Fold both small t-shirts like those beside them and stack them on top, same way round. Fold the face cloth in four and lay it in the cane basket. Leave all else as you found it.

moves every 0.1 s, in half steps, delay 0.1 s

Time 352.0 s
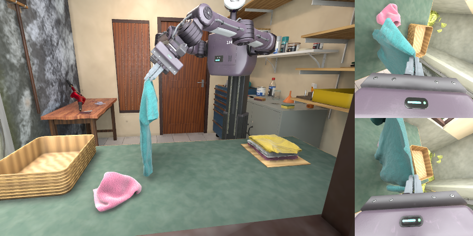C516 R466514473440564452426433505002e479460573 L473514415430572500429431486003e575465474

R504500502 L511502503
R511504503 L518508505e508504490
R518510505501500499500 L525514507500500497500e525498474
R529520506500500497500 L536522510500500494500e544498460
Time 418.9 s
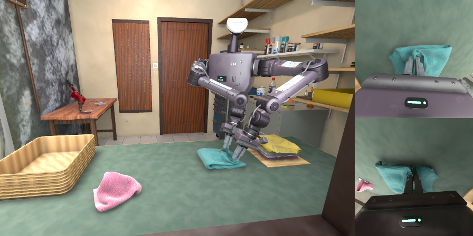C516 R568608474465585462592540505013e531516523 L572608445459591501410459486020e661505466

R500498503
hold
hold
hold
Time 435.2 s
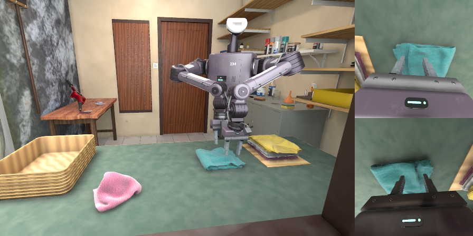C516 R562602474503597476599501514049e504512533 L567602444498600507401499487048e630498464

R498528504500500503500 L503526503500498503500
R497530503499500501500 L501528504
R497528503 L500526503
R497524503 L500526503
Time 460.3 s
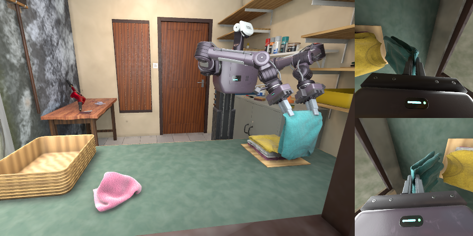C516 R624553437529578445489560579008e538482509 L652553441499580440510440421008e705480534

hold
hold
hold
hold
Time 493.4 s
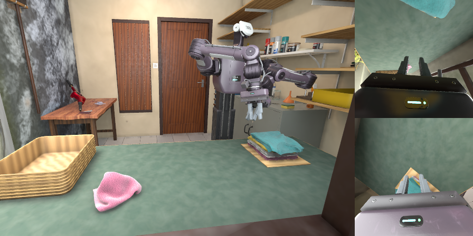C516 R592559448509597478425522562028e531478512 L599568469459581459553484416028e696515528

L588514490533462489500e503430492
L590504491530460489500e500432494
Re506504497 L587496491527458489500e497438497
L582488493523458490500e497448500
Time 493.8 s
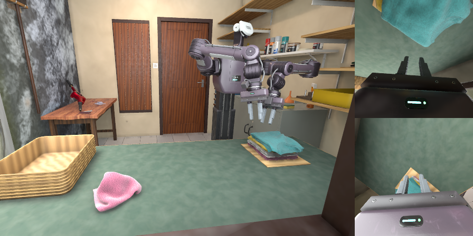C516 R592559448509597478425522562028e530478512 L619569467477593470575497434028e697500527

L574484495519462491500e496452501
L565482497515466492500e497458503
L555482498510470493500e497468503
L545484499509476495500e497476503
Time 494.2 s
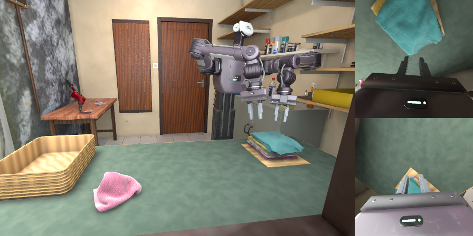C516 R592559448509597478425522562028e530478512 L633566465490597477590499456028e697491528

L533486500506482497500e496482501
L520490501503488497500e494490500
L510494502501494499500e492496497
hold
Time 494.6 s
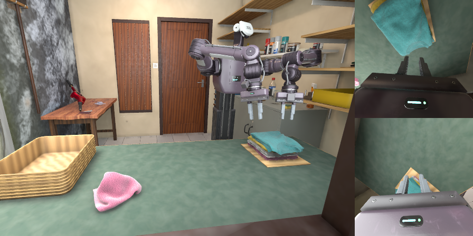C516 R592559448509597478425522562028e530478512 L638564465494598479594499466028e697488528

hold
hold
B501499500
B502494499
B504488497
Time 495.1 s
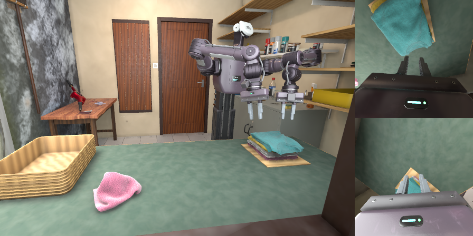C516 R592559448509597477425522562028e530478512 L638564465494598479594499465028e696487528

B506481495
B508475494
B510468493
B512463492
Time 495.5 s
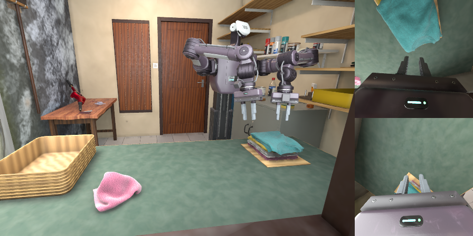C516 R579559444509597477426522564028e518478509 L625564459493598479593499464028e685488521

B513458490
B514454489
B516450488
B517446488
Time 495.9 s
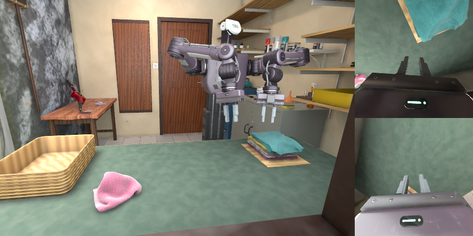C516 R554559436508597477428522566028e496478503 L601564450493598479592499461028e663488510

B518442487
B519440486
L497498503 B519438485
B520436485
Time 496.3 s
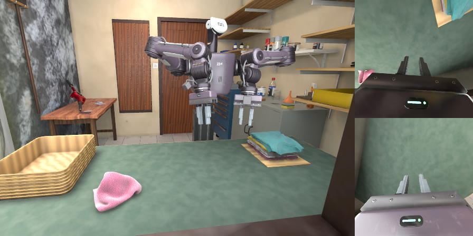C516 R522559426507597477431522569028e466478496 L569564438492598480590499457028e634488496

B520435485
B520435485
B520436485
B520437485
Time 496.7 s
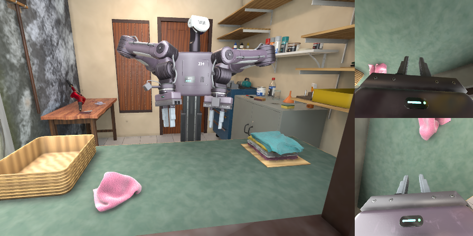C516 R486559418506597476434522572028e434478490 L533564428491598480588499453028e601487482

B519438486
B518441487
B518444487
B517448488
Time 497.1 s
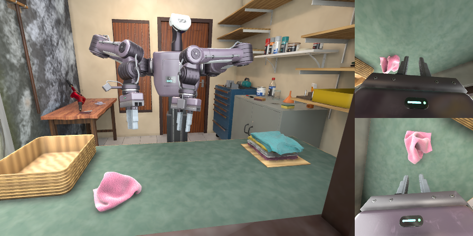C516 R452559412505597476437522575028e404478486 L501564420490598481586498449028e571487471

B515451489
B514456490
B512461491
B511466492
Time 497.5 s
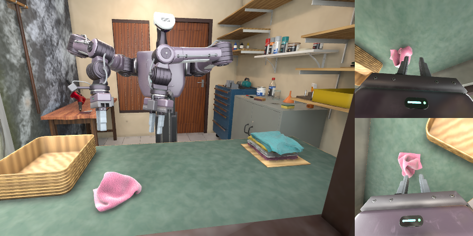C516 R427559408505597476440522577028e381478483 L476564414490598481584498446028e548487463

B509472493
B507478495
B505484496
B503491498
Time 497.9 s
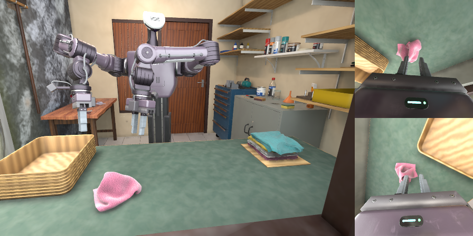C516 R414559406504597476441522578028e369478483 L463564412489598481583498445028e536487460

hold
hold
hold
hold
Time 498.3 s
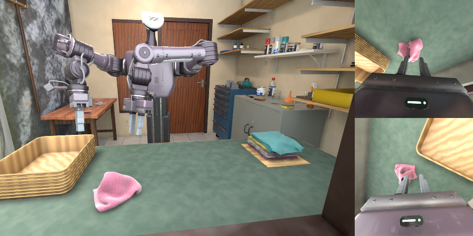C516 R414559406504597476441522578028e369478483 L463564412489598481583499445028e535487460

hold
hold
hold
hold
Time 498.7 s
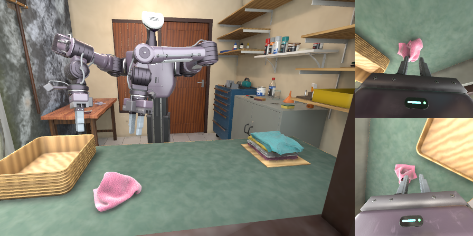C516 R414559406504597476441522578028e369478483 L462564412489598481583499445028e534488459

L503500503
L494506503
L484514501500500500504e478498496
L475526499e466494496
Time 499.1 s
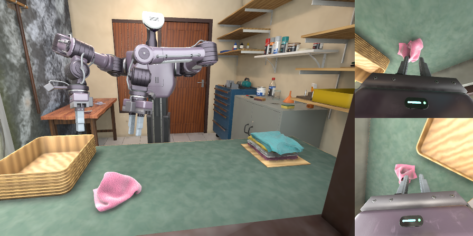C516 R414559406504597476441522578028e368478483 L461566411489598481583499445028e533487459

L469534499503498500507e458496495
L463542498
L459548497503498500508
L462554497503498500500
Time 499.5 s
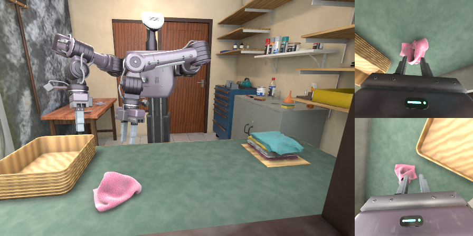C516 R414559406504597476441522578028e369478483 L451577410490598484584500446036e523490458

L465556497
L466556498503500500500
L468556497504498499500
L471558494
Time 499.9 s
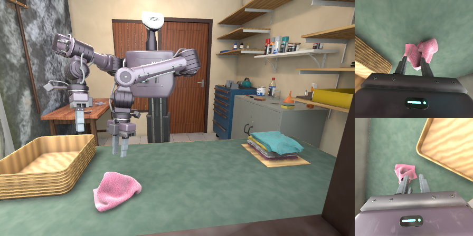C516 R414559406504597476441522578028e368478483 L445588409490599486585501447036e511498457

L473558492501500499500
L479554492501500499500
L483546494501498499500
L490534495501498499500
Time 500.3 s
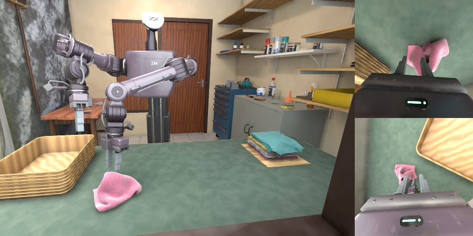C516 R414559406504597476441522578028e368478483 L439600407492599488585501448036e500506459

L494522497
L499510501
hold
hold
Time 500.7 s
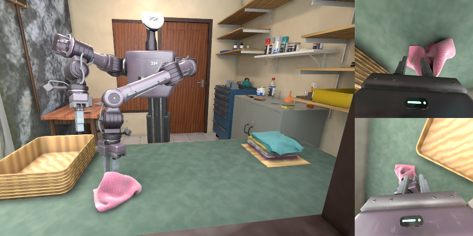C516 R414559406504597476441522578028e369478483 L438604406492599488585500448036e496509461

hold
L503498503
hold
L503500503
L504504504
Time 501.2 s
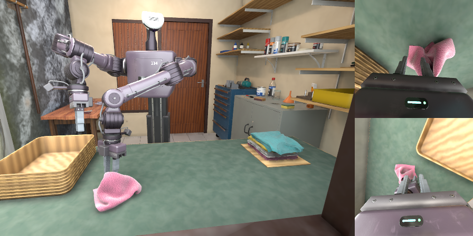C516 R414559406504597476441522578028e369478483 L438604406492599488585500448036e496509461

L504510504501500499500
L506516503504500499500
L504522504
L504526504501500499500
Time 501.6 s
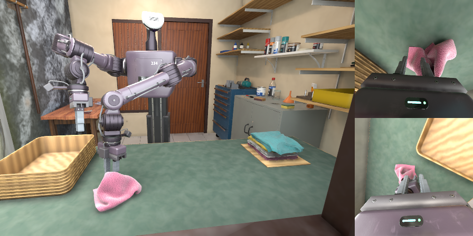C516 R414559406504597476441522578028e369478483 L438607406493599490585501448036e493512462

L507526505503500497500
L505522506
L505516506501500499500e471518518
L507512505e472518517
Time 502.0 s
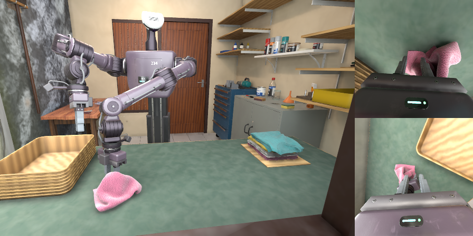C516 R414559406504597476441522578028e369478483 L438613406494600492585501448036e487516466

L505506506e480516513
Le488510508
Le491506505
Le493506504
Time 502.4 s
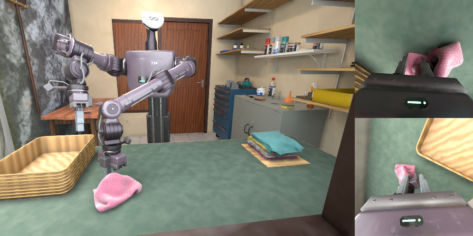C516 R414559406504597476441522578028e369478482 L438614406495600492585500448036e485518467

Le493506504
L505498506e493504504
Le493504504
Le494506503
Le494506503
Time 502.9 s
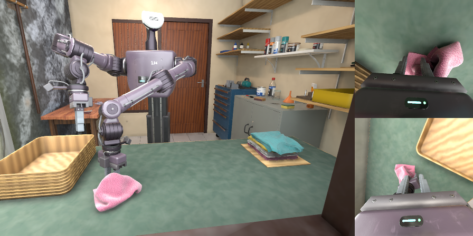C516 R414559406504597476441522578028e369478482 L438614406495600492585500448036e485518467

Le493504504
Le493504504
Le493506504
Le494506503
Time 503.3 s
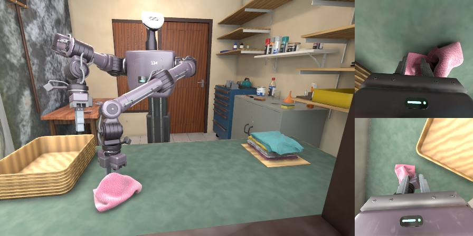C516 R414559406504597476441522578028e369478482 L438614406495600492585500448036e485518467

hold
hold
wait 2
L505500506
L505502506
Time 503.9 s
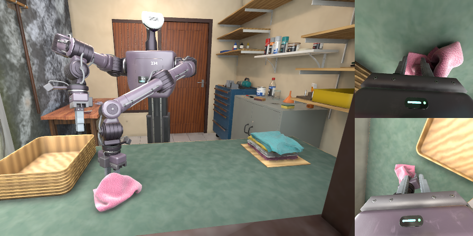C516 R414559406504597476441522578028e369478483 L438614406495600492585500448036e485518467

hold
L505500506
L505502506
hold
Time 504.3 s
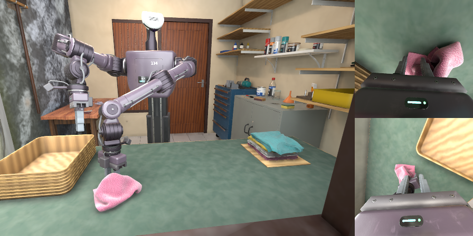C516 R414559406504597476441522578028e369478482 L438615406495600492585500448036e485518467

L505502506
L505504506
hold
hold
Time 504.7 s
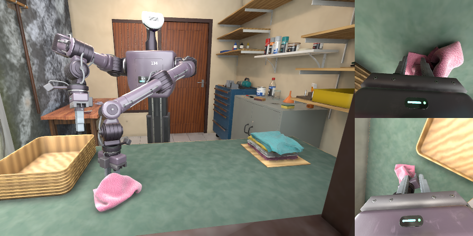C516 R414559406504597476441522578028e369478482 L438615406495600492585500448036e484519468

hold
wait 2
L505502506501500501495
hold
L507504505500502500490
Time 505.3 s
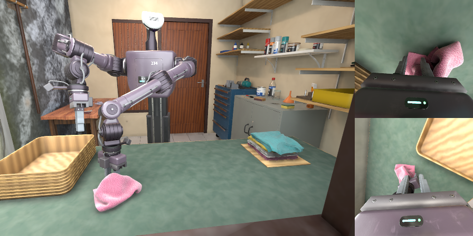C516 R414559406504597476441522578028e369478482 L439615405495600492585500448026e483519468

L510504505e500504500
L508502506501500501494
L510504505
L507502505499500501495
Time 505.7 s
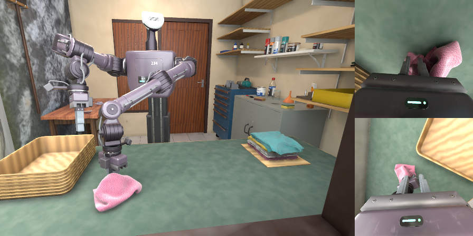C516 R414559406504597476441522578028e369478482 L439615405495600493585500448020e483519468

L510502505499500501500
L508504506501500501495
L510504505
L508504506500500500496
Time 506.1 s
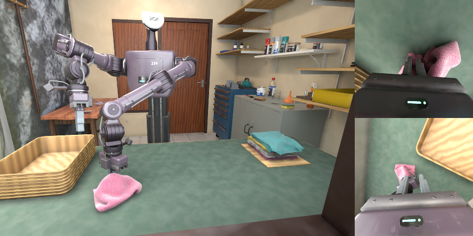C516 R414559406504597476441522578028e369478482 L440615404495600493585500448011e484519468

L510504505
L510504505
L511504503
L511504503
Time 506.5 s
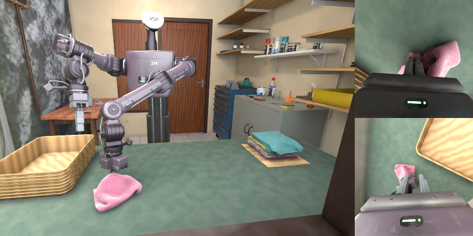C516 R414559406504597476441522578028e369478482 L440615404495600493585501448006e484519468

L511504503
hold
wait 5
L511498506
L511492509
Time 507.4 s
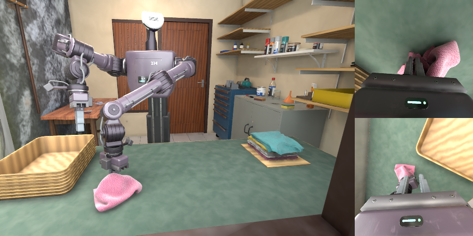C516 R414559406504597476441522578028e369478482 L441615404495600493585501448006e485519467

L512482513500502500500
L511470517
L510464520499504499500
L512462525499504499500
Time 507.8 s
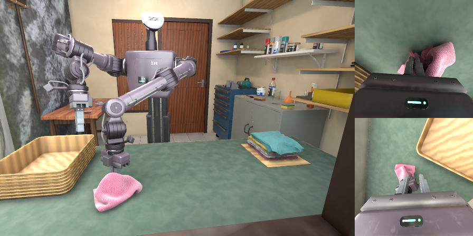C516 R414559406504597476441522578028e369478482 L442611406495600492585500447005e494513462

L514464528499506501500
L517470531499508501500
L518474532499508501500
L520478533498508504500e546478488
